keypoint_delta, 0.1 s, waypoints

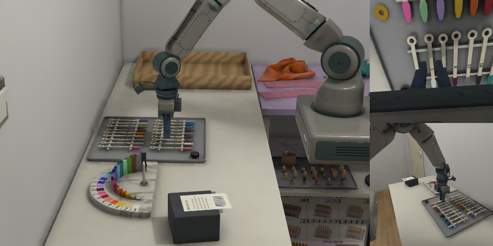R -53 755 1789, 0 100 0, 4 0 100, 17. Base. Camera 806, 0 37 93, 100 0 0

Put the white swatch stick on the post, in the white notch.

R501523499500501501499501501 B500500500
